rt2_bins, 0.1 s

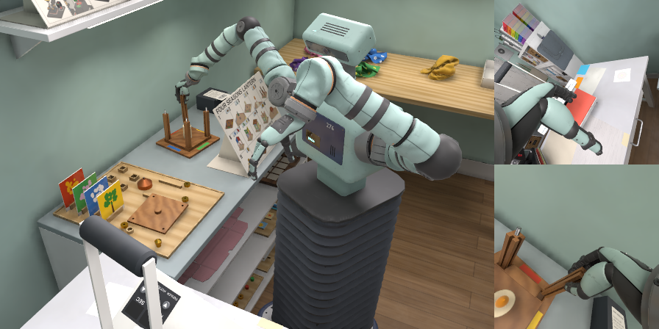R 171 -784 162, 1 0 -100, 33 -94 0, 12, tips 12 27 104, 20 51 106, 5 52 105. L 470 260 512, 0 0 -100, -100 0 0, 81, tips 13 10 103, 18 -89 104, 3 -90 105. Base. Camera 950 887 1036, -46 -69 -55, -83 55 0

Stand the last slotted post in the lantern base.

0 128 128 126 128 128 128 254 128 128 128 128 128 128 128 128 128 128 128 128 128 128 128 0 128 128 128 128 128 128 128 128 128 128 128 128
